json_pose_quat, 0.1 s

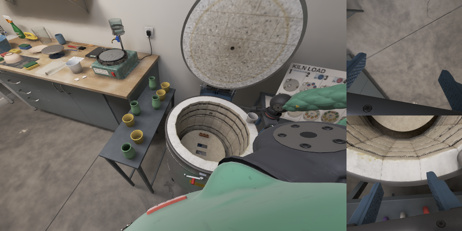R 254 -694 619, 0 0 -100, 77 -63 0, 66. L 592 692 1053, 0 0 -100, 0 100 0, 110. Base. Head -30 50. Camera 122 -38 1267, 55 -32 -77, -50 -87 0
{"right": {"position": [0.254, -0.694, 0.619], "rotation": [0.001, 0.904, 0.428, 0.001], "gripper": 0.066}, "left": {"position": [0.592, 0.692, 1.053], "rotation": [0.001, 0.000, -1.000, 0.000], "gripper": 0.110}, "base": [0.000, 0.000, 0.000], "head": [-0.524, 0.873]}

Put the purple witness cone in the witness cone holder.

{"right": {"position": [0.201, -0.719, 0.616], "rotation": [0.000, 0.901, 0.435, 0.000]}, "left": {"position": [0.591, 0.692, 1.053]}}
